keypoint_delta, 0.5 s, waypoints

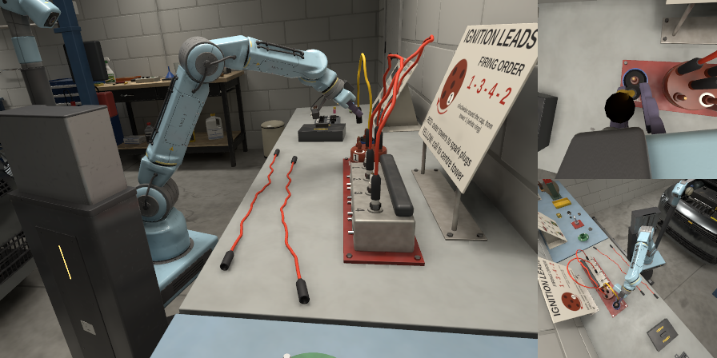R 248 234 1095, 68 73 5, 7 0 -100, 16. Base. Camera 409, -3 37 93, 100 9 0

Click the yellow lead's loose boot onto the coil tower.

R528517501492508486490509518 B500500500
